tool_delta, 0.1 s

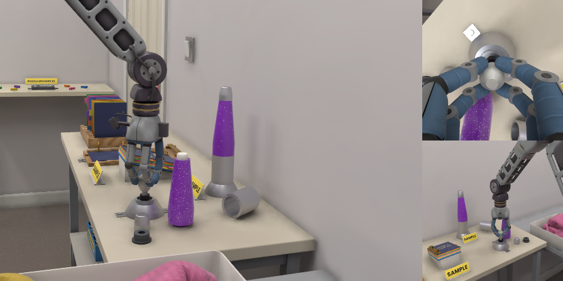R -138 354 1145, -1 100 0, 31 0 95, 7, tips 18 -12 146, 18 11 146, -18 10 145, -18 -11 145. Camera 439, 1 22 98, 100 -4 0

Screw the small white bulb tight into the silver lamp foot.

R500500500500500559493t500506497i500491496m500491496r500509496
